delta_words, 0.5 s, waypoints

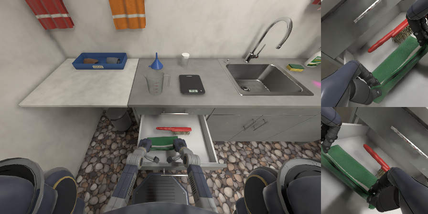R 103 779 245, -7 99 10, -18 -11 98, 0, tips 17 34 125, 22 50 126, 2 49 125, -13 47 122, -28 49 109. L -77 779 243, 7 99 9, -19 10 -98, 1, tips 16 -35 125, 21 -51 126, 5 -51 126, -12 -47 122, -28 -49 110. Base. Head 0 52. Camera 839, 0 79 62, 100 0 0

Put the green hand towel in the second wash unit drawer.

R down 24 near 8 tipnear 2 close 1t502536484i496480491m503492496l500500500 L down 25 near 8 tipnear 2 close 1t503465484i498520491m499508495r499499500l500500500 B500500500
